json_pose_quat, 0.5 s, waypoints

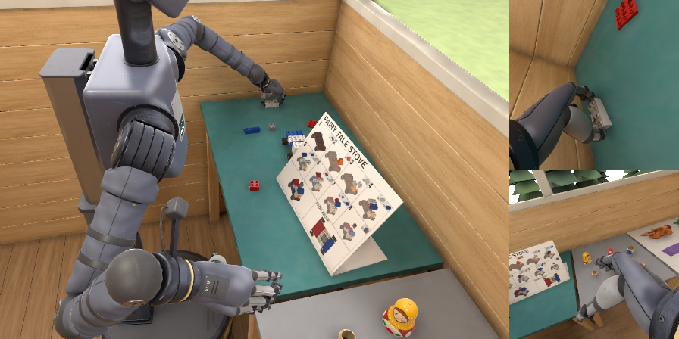R 259 -441 1143, 30 64 -71, 90 -43 0, 96, tips 15 -12 123, 21 106 124, 4 106 125, -13 107 122, -28 104 102. L 467 656 800, -7 38 -92, -98 -19 0, 58, tips 15 -11 124, 23 -85 126, 6 -84 125, -10 -40 64, -21 -39 58. Base. Camera 213 -822 1723, 10 74 -67, 99 -9 5
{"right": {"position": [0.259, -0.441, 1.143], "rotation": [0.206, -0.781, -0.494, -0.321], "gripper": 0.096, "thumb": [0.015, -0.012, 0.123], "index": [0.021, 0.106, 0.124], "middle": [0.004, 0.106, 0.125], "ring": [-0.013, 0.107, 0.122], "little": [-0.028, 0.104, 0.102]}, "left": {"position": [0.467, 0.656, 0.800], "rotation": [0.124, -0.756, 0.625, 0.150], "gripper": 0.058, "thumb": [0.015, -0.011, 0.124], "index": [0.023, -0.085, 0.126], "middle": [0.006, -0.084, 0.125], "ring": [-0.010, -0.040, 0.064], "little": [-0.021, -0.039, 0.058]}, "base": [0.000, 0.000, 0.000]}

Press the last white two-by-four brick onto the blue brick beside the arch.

{"left": {"position": [0.466, 0.656, 0.833], "gripper": 0.043, "thumb": [0.018, -0.048, 0.115], "index": [0.022, -0.065, 0.123], "middle": [0.006, -0.063, 0.120], "ring": [-0.010, -0.040, 0.059], "little": [-0.020, -0.040, 0.054]}}
